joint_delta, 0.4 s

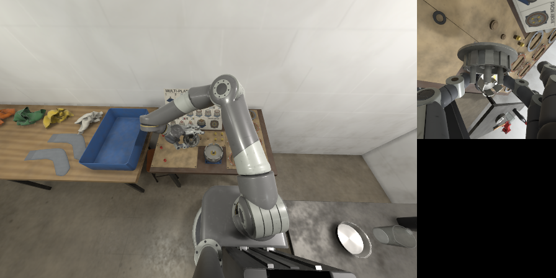R joints -12 63 56 96 -108 114 110, 470 286 141, 15 -58 -80, 54 -63 56, 54, tips 0 -40 175, 30 96 176, 0 38 178, -30 94 176. Torso joints 844. Camera 10 159 874, 55 1 -84, 3 -100 0

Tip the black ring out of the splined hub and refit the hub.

R578494509480594543309486t500524494i500500500m500464489r500500500
